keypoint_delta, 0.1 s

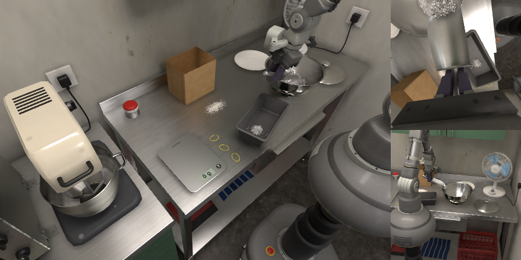R 290 526 735, -13 98 12, 48 18 -86, 17. Camera 734, 0 75 66, 100 0 0

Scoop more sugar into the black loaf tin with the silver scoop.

R465497457498502478483496508
